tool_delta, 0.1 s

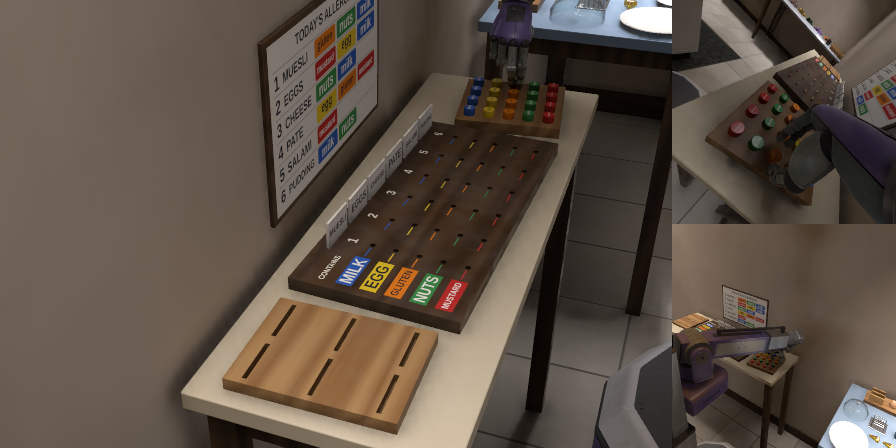R 337 694 1625, 0 100 0, -26 0 -97, 34, tips 15 23 122, 24 72 123, 7 72 122, -8 31 78, -18 32 70. Base. Camera 742, -1 54 84, 100 2 0

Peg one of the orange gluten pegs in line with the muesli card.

R501499511500501500493t500504500i500496500m500496500r500500500l500500500
